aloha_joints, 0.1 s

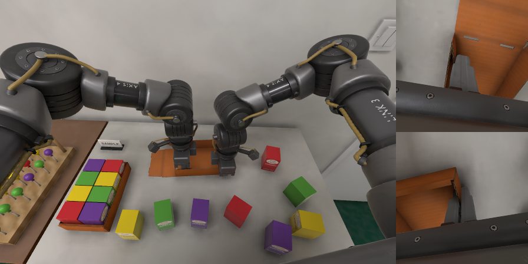R joints 97 21 -116 118 -66 -6 102, 432 -157 17, 1 0 -100, -99 13 -1, 1. L joints 99 -6 -112 91 -67 8 89, 469 -24 44, 0 0 -100, 99 -14 0, 0. Torso joints 685. Base. Head -10 47. Camera 126 -14 581, 67 -12 -73, -18 -98 0
[1.722, -0.099, -1.960, 1.593, -1.165, 0.139, 1.556, 0.00, 1.686, 0.363, -2.029, 2.055, -1.154, -0.101, 1.776, 0.01, 0.685, 0.000, 0.000, 0.000, -0.177, 0.822]

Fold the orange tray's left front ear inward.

[1.778, -0.083, -1.975, 1.538, -1.156, 0.221, 1.490, 0.00, 1.665, 0.362, -2.039, 2.034, -1.143, -0.111, 1.757, 0.00, 0.684, 0.000, 0.000, 0.000, -0.177, 0.822]
